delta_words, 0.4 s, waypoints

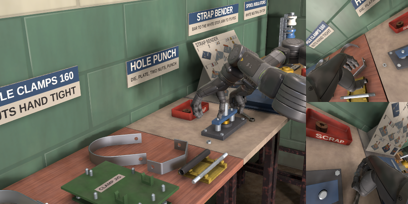R 339 595 1531, 0 100 0, -30 0 95, 4, tips 18 33 106, 18 60 108, 6 44 64, -9 41 57, -21 41 52. L 171 453 1168, 0 100 0, 92 0 -39, 47, tips 15 -15 124, 21 -78 126, 4 -78 125, -13 -78 121, -28 -80 109. Base. Camera 606, -1 33 95, 100 4 0

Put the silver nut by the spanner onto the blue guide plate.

R up 30 near 1 ccw 4 close 4t500507496i502492496m500501498r499501499l500500500 L close 1t500500500i500500500m500500500r500500500l500500500
